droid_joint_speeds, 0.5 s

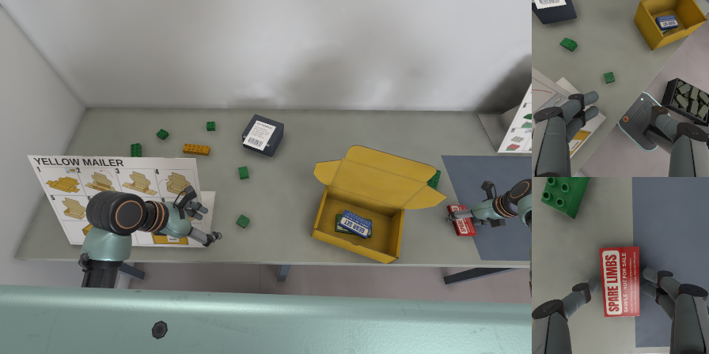R joints 15 41 44 48 -62 56, 438 -611 20, 16 1 -99, 2 -100 0, 62, tips 0 -40 145, 12 39 146, -12 39 147. L joints -23 11 134 36 -91 55, 336 151 186, 23 -46 -86, -76 -64 14, 61, tips 0 40 146, 12 -38 146, -12 -38 146. Torso joints 797. Base. Head 2 60. Camera 119 1 802, 50 2 -87, 3 -100 0

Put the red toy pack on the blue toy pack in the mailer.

[0.01, -0.01, -0.02, -0.01, 0.00, -0.01, 0.59, 0.000, 0.009, -0.001, 0.000, -0.010, 0.000, 0.000, -0.008, 0.000, 0.00, 0.00, 0.00, 0.00, 0.00, 0.00, 0.51, 0.000, 0.000, 0.000, 0.000, 0.000, 0.000, 0.000, 0.000, 0.000, 0.000, 0.000, 0.000, 0.000, 0.00, 0.00]
